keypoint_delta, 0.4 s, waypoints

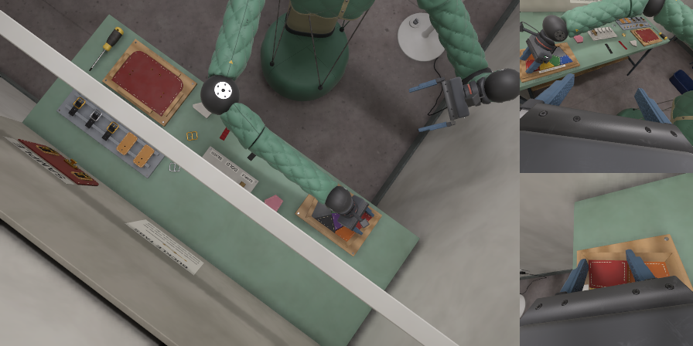R 395 1225 -90, 63 66 -42, -55 0 -83, 68. L 479 964 263, -83 54 -16, -24 -7 97, 110. Base. Camera 1259, 1 100 8, 100 -1 0

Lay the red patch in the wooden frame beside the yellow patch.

R500500501508501512491500486 L500500500500500500500500500 B500500500
